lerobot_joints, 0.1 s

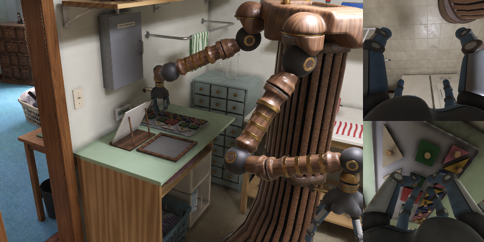R joints 18 65 97 75 -67 -78 61, 444 -804 62, 0 0 -100, -92 -39 0, 30, tips 0 -25 179, 25 0 179, 0 25 179, -25 0 179. L joints 10 38 103 130 -41 -113 -45, 80 622 137, 0 0 -100, 0 -100 0, 195, tips 0 110 179, 110 0 179, 0 -110 179, -110 0 179. Torso joints 564. Base. Camera 823 1430 959, -21 -89 -39, -97 23 1
{"right_j1.pos": 17.6, "right_j2.pos": 64.8, "right_j3.pos": 96.8, "right_j4.pos": 75.1, "right_j5.pos": -67.0, "right_j6.pos": -77.6, "right_j7.pos": 60.6, "right_grip.pos": 15, "right_thumb_x.pos": 0.0, "right_thumb_y.pos": -25.1, "right_thumb_z.pos": 178.9, "right_index_x.pos": 24.6, "right_index_y.pos": 0.0, "right_index_z.pos": 178.8, "right_middle_x.pos": 0.0, "right_middle_y.pos": 24.6, "right_middle_z.pos": 178.8, "right_ring_x.pos": -24.6, "right_ring_y.pos": 0.0, "right_ring_z.pos": 178.8, "left_j1.pos": 10.0, "left_j2.pos": 37.9, "left_j3.pos": 103.1, "left_j4.pos": 129.5, "left_j5.pos": -40.7, "left_j6.pos": -113.4, "left_j7.pos": -45.2, "left_grip.pos": 100, "left_thumb_x.pos": 0.0, "left_thumb_y.pos": 109.7, "left_thumb_z.pos": 178.9, "left_index_x.pos": 109.8, "left_index_y.pos": 0.0, "left_index_z.pos": 178.8, "left_middle_x.pos": 0.0, "left_middle_y.pos": -109.8, "left_middle_z.pos": 178.8, "left_ring_x.pos": -109.8, "left_ring_y.pos": 0.0, "left_ring_z.pos": 178.8, "t1.pos": 564.4, "forward.pos": 0.0, "left.pos": 0.0, "turn_left.pos": 0.0}

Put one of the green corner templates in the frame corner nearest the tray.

{"right_j1.pos": 16.9, "right_j2.pos": 63.0, "right_j3.pos": 95.2, "right_j4.pos": 76.6, "right_j5.pos": -64.6, "right_j6.pos": -79.3, "right_j7.pos": 38.6, "right_grip.pos": 16, "right_thumb_x.pos": 0.0, "right_thumb_y.pos": -25.1, "right_thumb_z.pos": 178.9, "right_index_x.pos": 25.3, "right_index_y.pos": 0.0, "right_index_z.pos": 178.5, "right_middle_x.pos": 0.0, "right_middle_y.pos": 25.3, "right_middle_z.pos": 178.5, "right_ring_x.pos": -25.3, "right_ring_y.pos": 0.0, "right_ring_z.pos": 178.5, "left_j1.pos": 10.0, "left_j2.pos": 37.9, "left_j3.pos": 103.2, "left_j4.pos": 129.5, "left_j5.pos": -40.7, "left_j6.pos": -113.3, "left_j7.pos": -45.2, "left_grip.pos": 100, "left_thumb_x.pos": 0.0, "left_thumb_y.pos": 109.7, "left_thumb_z.pos": 178.9, "left_index_x.pos": 109.8, "left_index_y.pos": 0.0, "left_index_z.pos": 178.8, "left_middle_x.pos": 0.0, "left_middle_y.pos": -109.8, "left_middle_z.pos": 178.8, "left_ring_x.pos": -109.8, "left_ring_y.pos": 0.0, "left_ring_z.pos": 178.8, "t1.pos": 565.1, "forward.pos": 0.0, "left.pos": 0.0, "turn_left.pos": 0.0}
